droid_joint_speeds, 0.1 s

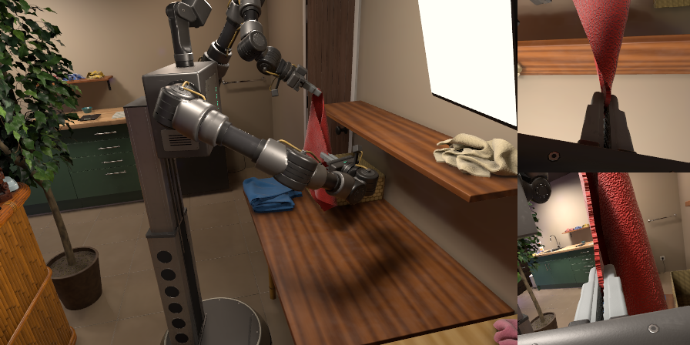R joints 64 16 -100 51 29 87 -91, 529 -14 368, -52 84 15, 85 53 -1, 3. L joints 148 -8 -118 128 -68 -11 -146, 508 51 591, 82 7 -57, 3 99 16, 3. Torso joints 941. Base. Camera 354 -1197 822, -6 92 -40, 100 4 -6

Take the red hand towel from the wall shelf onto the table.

[0.33, 0.21, -0.45, 0.21, 0.07, -0.23, 0.04, 1.00, -0.09, 0.06, -0.01, -0.18, -0.01, 0.30, 0.30, 0.98, 0.000, 0.000, 0.000, 0.00]
